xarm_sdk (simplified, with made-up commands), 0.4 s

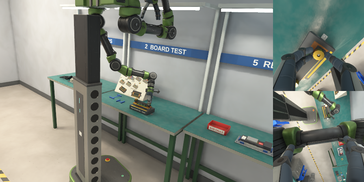R 266 -214 1619, 0 0 -100, 100 0 0, 126, tips 0 -75 146, 12 74 147, -12 74 147. L 438 -94 899, 1 1 -100, -74 -68 -1, 29, tips 0 24 146, 12 -22 147, -12 -23 146. Base. Camera -719 -1320 1572, 60 73 -32, 79 -61 6
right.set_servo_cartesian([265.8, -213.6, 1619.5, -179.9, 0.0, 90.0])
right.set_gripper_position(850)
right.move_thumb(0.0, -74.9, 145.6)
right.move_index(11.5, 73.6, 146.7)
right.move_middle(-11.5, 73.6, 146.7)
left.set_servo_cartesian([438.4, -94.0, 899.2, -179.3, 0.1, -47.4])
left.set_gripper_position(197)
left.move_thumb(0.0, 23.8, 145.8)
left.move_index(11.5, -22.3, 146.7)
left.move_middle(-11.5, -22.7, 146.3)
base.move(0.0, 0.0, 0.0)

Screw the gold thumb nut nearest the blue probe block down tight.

right.set_servo_cartesian([265.5, -213.4, 1619.5, -179.9, 0.0, 90.0])
left.set_servo_cartesian([436.7, -93.6, 899.6, -180.0, 0.0, -43.9])
left.set_gripper_position(119)
left.move_thumb(0.0, 18.0, 144.0)
left.move_index(11.5, -18.7, 145.7)
left.move_middle(-11.5, -18.0, 145.8)
base.move(0.0, -0.1, 0.0)
